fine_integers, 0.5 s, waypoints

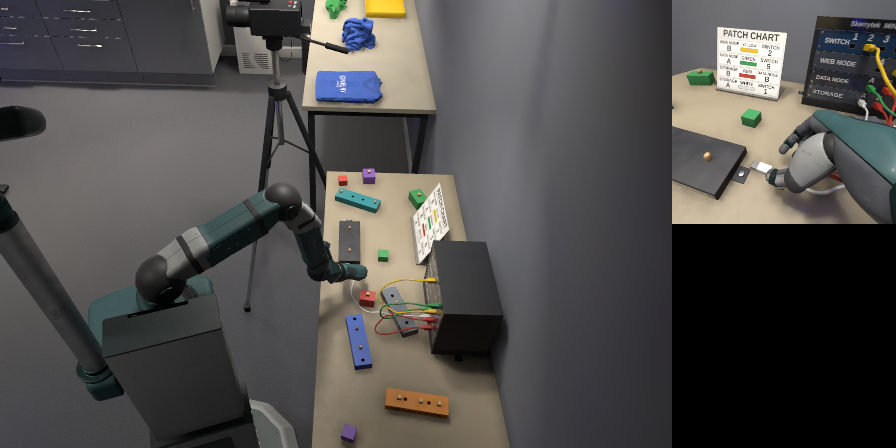R 257 -569 47, 55 -19 -81, -40 -92 -5, 16, tips 15 25 124, 15 69 125, 6 43 74. Base. Camera -742 -163 1423, 65 -22 -73, -30 -95 2
25652,-56910,4682,28551,-6162,9263,1566,1491,2532,12425,1525,6878,12504,641,4320,7382,0,0,0

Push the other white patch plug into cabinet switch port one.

27196,-57452,1587,28698,-5863,9268,1538,1489,2499,12425,1521,6826,12496,636,4332,7365,-1,0,1
